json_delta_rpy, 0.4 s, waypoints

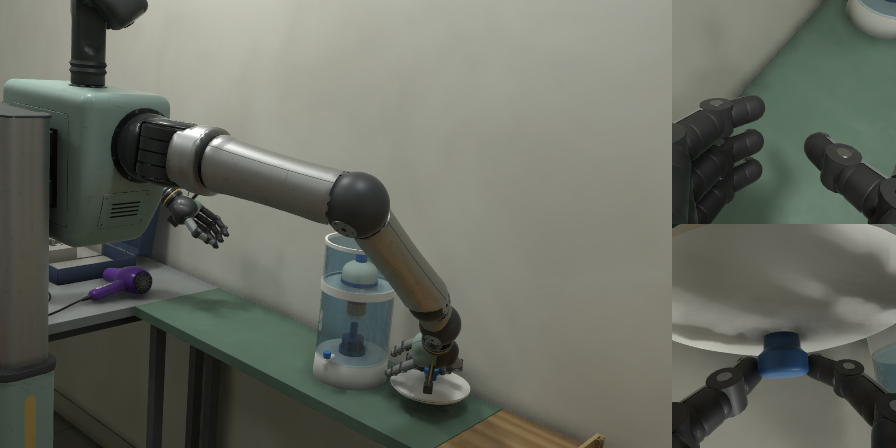R 565 -495 885, 62 39 -69, -54 84 0, 25, tips 0 -22 145, 23 87 141, 0 20 146, -23 81 144. L 553 200 1004, 38 -71 -60, -88 -47 0, 25, tips 0 22 145, 23 -21 147, 0 -21 146, -23 -21 146. Camera -698 -1248 1506, 75 62 -22, 65 -75 9

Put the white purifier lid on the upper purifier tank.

{"right": {"position": {"x": 0.0, "y": 0.4, "z": 6.3}, "rotation": {"roll": 0.1, "pitch": 0.1, "yaw": 0.1}, "grip": 0.08, "thumb": {"thumb_x": 0.0, "thumb_y": 11.7, "thumb_z": -4.2}, "index": {"index_x": 0.0, "index_y": -0.4, "index_z": 0.2}, "middle": {"middle_x": 0.0, "middle_y": -18.2, "middle_z": -6.7}, "ring": {"ring_x": 0.0, "ring_y": -2.9, "ring_z": 0.9}}, "left": {"position": {"x": 0.2, "y": -0.1, "z": -0.2}, "thumb": {"thumb_x": 0.0, "thumb_y": 0.1, "thumb_z": 0.0}, "index": {"index_x": 0.0, "index_y": -0.1, "index_z": -0.1}, "middle": {"middle_x": 0.0, "middle_y": -0.1, "middle_z": 0.0}, "ring": {"ring_x": 0.0, "ring_y": -0.9, "ring_z": 0.0}}}
